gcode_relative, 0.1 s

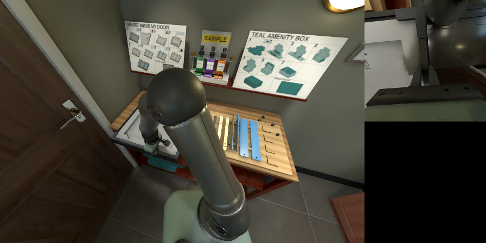R 354 276 52, 0 0 -100, -93 37 0, 17. Base. Camera 10 145 698, 65 -4 -75, -6 -100 0

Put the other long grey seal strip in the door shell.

G91 G1 X0.0 Y0.0 Z0.0 A-0.2 B0.1 C0.1 S31.6
